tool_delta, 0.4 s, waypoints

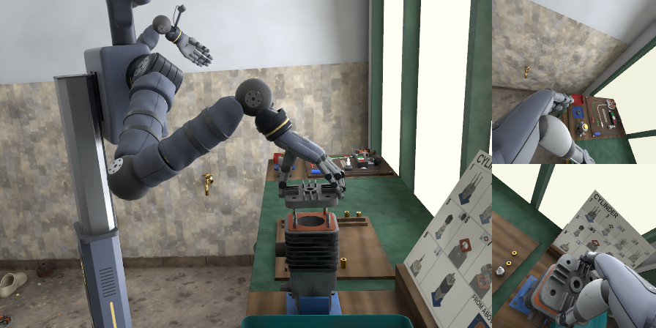R 104 295 852, -6 100 0, 99 6 -9, 96, tips 15 -1 125, 21 114 117, 4 113 122, -12 114 117, -28 109 99. L -157 21 1868, 82 54 -17, 1 -32 -95, 96, tips 15 12 123, 21 -106 124, 4 -106 125, -13 -107 122, -28 -104 102. Base. Camera 576, -2 26 97, 100 7 0

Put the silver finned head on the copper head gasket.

R498499508502501499489t499519501i500495502m500489502r501498501l500500500 L500499499 B500500500
